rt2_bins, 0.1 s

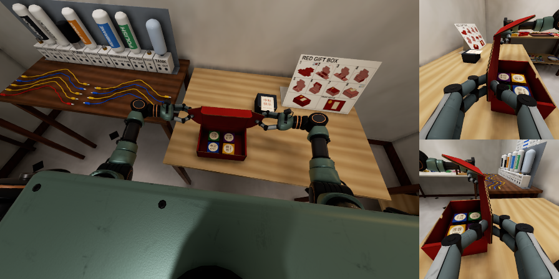R 546 -184 171, 17 94 -28, 99 -15 8, 0, tips 0 -9 145, 12 7 147, -12 7 146. L 542 152 170, 20 -94 -28, -98 -18 -8, 0, tips 0 9 145, 12 -8 146, -12 -7 147. Base. Camera 118 7 738, 46 5 -89, 12 -99 0

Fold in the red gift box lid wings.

0 123 129 128 122 132 114 255 128 128 128 128 128 128 128 128 128 124 126 128 132 132 143 255 128 128 128 128 129 127 128 128 128 128 128 128
